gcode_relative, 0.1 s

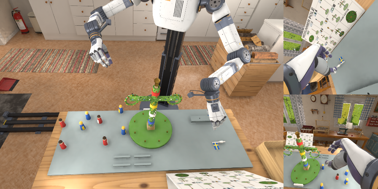R 616 -160 395, 12 66 -74, 91 23 34, 36, tips 15 21 125, 24 72 125, 7 72 126, -10 40 66, -21 39 59. L 561 435 169, -14 30 -94, -90 -44 0, 26, tips 15 -18 125, 15 -73 126, 6 -43 75, -10 -40 66, -21 -39 60. Base. Camera 1176 273 891, -63 -27 -72, -43 90 4

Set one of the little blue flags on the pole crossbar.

T1 G91 G1 X0.0 Y0.0 Z0.0 A0.0 B0.0 C0.0 S35.8
T2 G91 G1 X-1.3 Y18.6 Z-21.9 A0.4 B0.3 C0.8 S16.9
T2 M100 (thumb) 0.0 1.1 -0.5
